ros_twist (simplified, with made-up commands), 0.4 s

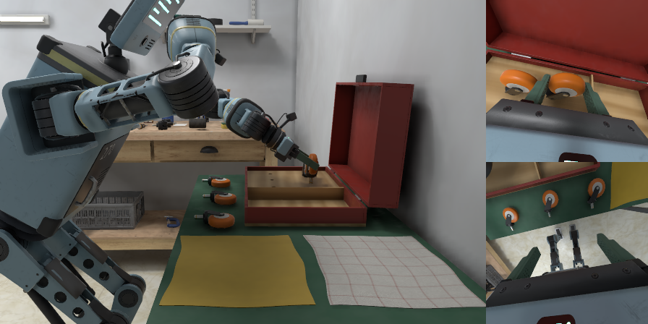R 351 -98 1073, 0 0 -100, 0 -100 0, 110. L 708 33 904, 84 -3 -55, -3 -100 0, 63. Base. Camera 471 -1185 1150, 2 98 -19, 100 -2 0

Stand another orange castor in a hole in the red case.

right_twist: {linear: {x: 0.000, y: 0.000, z: 0.000}, angular: {x: 0.00, y: 0.00, z: 0.00}}
right_gripper: {position: 0.110}
left_twist: {linear: {x: 0.000, y: 0.000, z: -0.018}, angular: {x: 0.00, y: 0.00, z: 0.00}}
left_gripper: {position: 0.052}
cmd_vel: {linear: {x: 0.000, y: 0.000}, angular: {z: 0.000}}
